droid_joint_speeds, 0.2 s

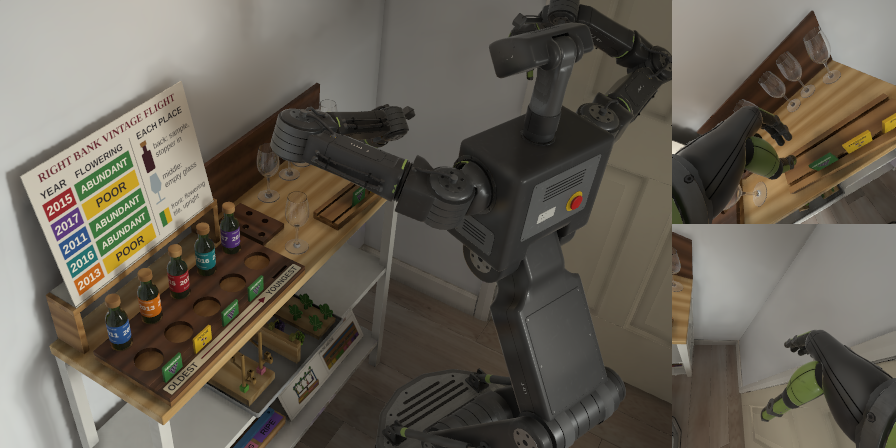R joints 103 78 -61 129 -96 104 -119, 365 -332 331, 0 0 -100, 96 -27 0, 96, tips 15 -12 123, 21 106 124, 4 106 125, -13 107 122, -28 104 102. L joints 104 35 -111 126 52 -86 110, 453 126 135, 7 3 -100, -96 -25 -7, 22, tips 15 -28 125, 24 -65 125, 7 -65 125, -10 -41 66, -21 -39 60. Torso joints 431. Base. Camera -748 1101 1256, 60 -47 -65, -59 -81 4

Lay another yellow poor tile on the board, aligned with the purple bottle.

[-0.01, 0.01, 0.00, 0.01, 0.00, -0.01, 0.00, 0.00, 0.000, 0.000, 0.000, 0.000, 0.000, 0.000, 0.000, 0.000, 0.000, 0.000, 0.000, 0.000, 0.000, 0.000, 0.000, -0.20, -0.70, 0.02, -0.43, -0.02, -0.04, 0.30, 0.77, 0.000, 0.000, 0.000, 0.000, 0.000, 0.000, 0.000, 0.000, 0.000, 0.000, 0.000, 0.000, 0.000, 0.000, 0.000, 0.004, 0.000, 0.000, 0.00]
